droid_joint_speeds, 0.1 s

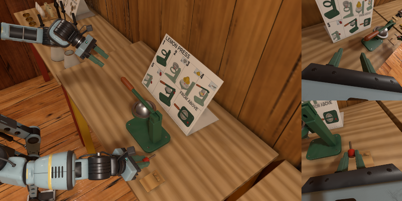R joints 96 69 -78 62 -59 37 -45, 653 -574 94, 76 24 -60, 30 -95 0, 20. L joints 93 1 -53 93 31 -86 -143, 603 -87 228, 66 -38 -65, -49 -87 1, 54. Torso joints 423. Base. Camera 537 -1047 927, 20 66 -72, 95 -30 0

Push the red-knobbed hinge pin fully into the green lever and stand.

[0.77, 0.16, -0.67, 0.79, -0.70, -0.15, 1.14, 1.00, 0.01, 0.00, 0.01, 0.01, 0.00, -0.01, 0.00, 0.51, -0.004, 0.000, 0.000, 0.00]
